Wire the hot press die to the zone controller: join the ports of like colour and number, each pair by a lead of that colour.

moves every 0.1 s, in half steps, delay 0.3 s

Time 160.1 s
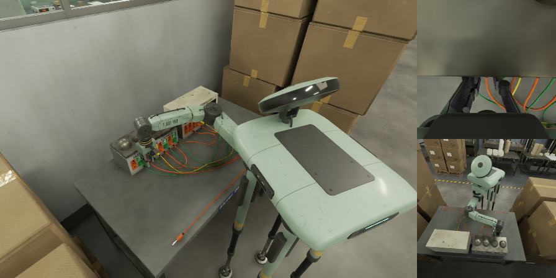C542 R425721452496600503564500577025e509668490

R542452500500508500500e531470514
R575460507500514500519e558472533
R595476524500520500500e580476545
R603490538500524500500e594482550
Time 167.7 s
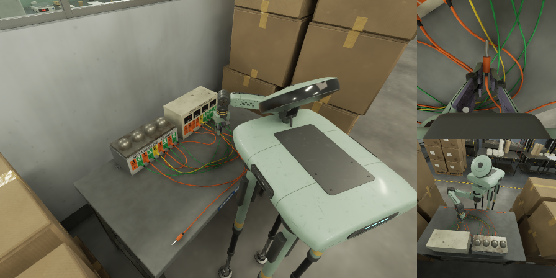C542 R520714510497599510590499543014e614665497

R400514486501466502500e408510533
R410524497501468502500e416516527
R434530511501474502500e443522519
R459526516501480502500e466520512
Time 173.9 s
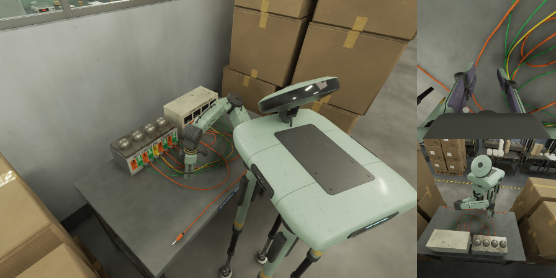C542 R480712425489599499483499598045e534660502

R497500384499470498500
R498500386499470498500
R496502388499472498500e421504409
R496500387499470498500e419526401
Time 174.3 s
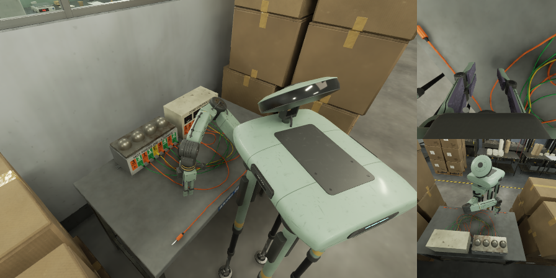C542 R480712400492600498462499593045e511660488

R496506388499468498500
R496518395499466498500
R497528418499468498500
R497532455500474500500
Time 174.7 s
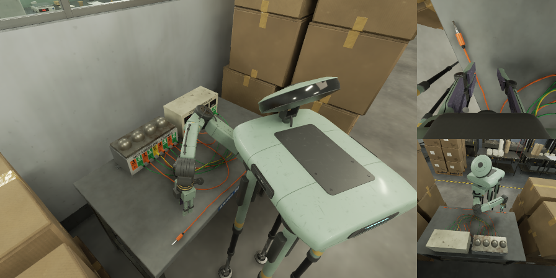C542 R479712376494600497443499582045e493661468

R497528484500482500500
R497516497
R498504501
hold
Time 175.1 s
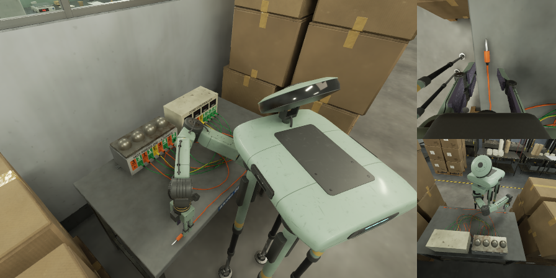C542 R479717359497600497426500567045e484666451

hold
R498510501500500500482
R496524501
R494544500e496514501
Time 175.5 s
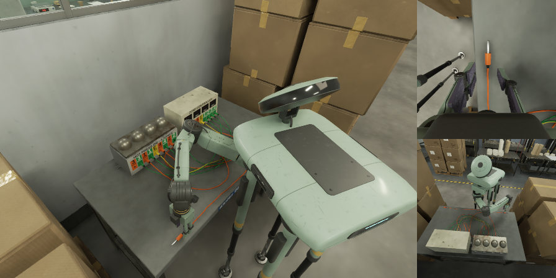C542 R479719358497600496423500564045e483667450

R494556500
R496548499
R498532501498500501473
R500518500
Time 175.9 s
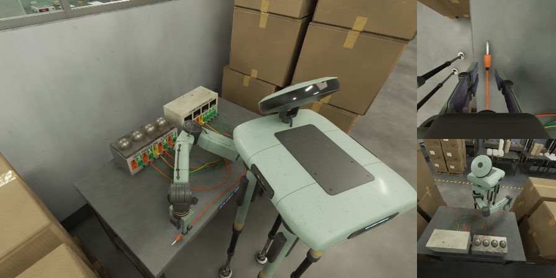C542 R478724358497600496424500564030e483669451

hold
hold
hold
hold
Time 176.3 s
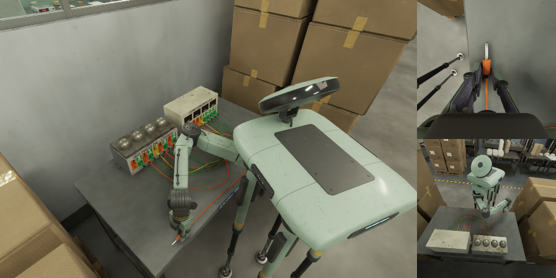C542 R478732358497600495423501564017e482673451

R499484502
R499462502501504502500
R494438508501516502500
R486430515502528499500e515456508
